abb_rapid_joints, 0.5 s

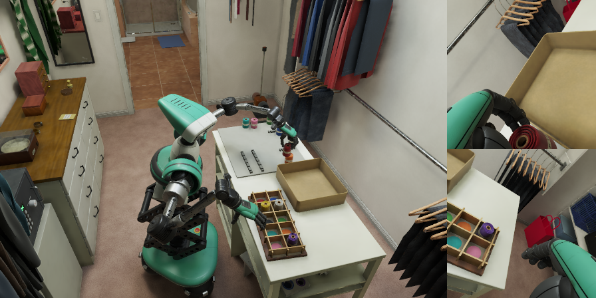R joints -61 77 117 108 97 -95 6, 378 -491 284, 0 0 -100, 100 0 0, 96, tips 15 -12 123, 21 106 124, 4 106 125, -13 107 122, -28 104 102. L joints 118 42 -88 87 82 -71 32, 642 145 203, 0 0 -100, -97 26 0, 35, tips 15 -20 124, 24 -70 125, 6 -70 126, -10 -41 64, -22 -39 58. Torso joints 167. Base. Camera 292 -1344 1293, -1 80 -60, 100 2 0
T_ROB_R: MoveAbsJ [-60.7,76.5,116.7,108.1,96.6,-94.8,6.1], vmax, fine, tool0;
T_ROB_R: g_MoveTo 96.0;
T_ROB_R: Set_thumb [14.9,-12.0,123.1];
T_ROB_R: Set_index [21.1,105.7,124.2];
T_ROB_R: Set_middle [3.9,106.3,125.3];
T_ROB_R: Set_ring [-12.6,106.7,121.6];
T_ROB_R: Set_little [-28.2,104.4,102.2];
T_ROB_L: MoveAbsJ [118.2,42.3,-88.0,86.8,81.5,-70.8,32.2], vmax, fine, tool0;
T_ROB_L: g_MoveTo 34.8;
T_ROB_L: Set_thumb [14.8,-20.3,124.3];
T_ROB_L: Set_index [23.9,-70.3,125.5];
T_ROB_L: Set_middle [6.4,-69.8,125.8];
T_ROB_L: Set_ring [-9.6,-40.7,64.0];
T_ROB_L: Set_little [-21.5,-39.5,58.0];
Set_torso [167.4];
Set_base [0.0,0.0,0.0];

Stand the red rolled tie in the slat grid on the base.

T_ROB_R: MoveAbsJ [-60.5,76.8,117.0,107.9,96.6,-95.2,6.1], vmax, fine, tool0;
T_ROB_L: MoveAbsJ [120.8,35.0,-88.0,97.9,81.7,-71.7,42.5], vmax, fine, tool0;
T_ROB_L: g_MoveTo 32.2;
T_ROB_L: Set_thumb [14.8,-22.4,124.1];
T_ROB_L: Set_index [23.8,-70.1,125.3];
T_ROB_L: Set_middle [6.3,-69.2,125.1];
T_ROB_L: Set_ring [-9.6,-40.7,65.0];
T_ROB_L: Set_little [-21.0,-39.2,57.5];
Set_torso [165.6];
Set_base [0.0,0.1,0.0];
